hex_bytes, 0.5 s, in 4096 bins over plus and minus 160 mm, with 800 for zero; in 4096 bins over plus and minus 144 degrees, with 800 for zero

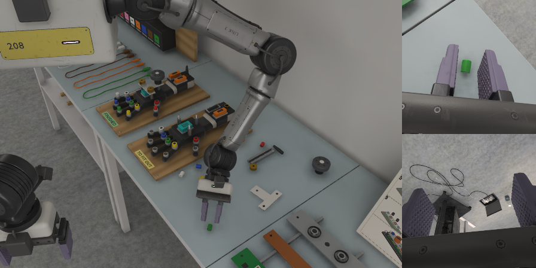R -295 622 386, 0 100 0, 99 0 12, 94. L 22 915 668, -17 58 -80, -98 0 21, 27. Base. Camera 958, 0 67 74, 100 1 0

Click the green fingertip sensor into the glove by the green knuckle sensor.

8008008008008008000007638068787F4800808B76800800800
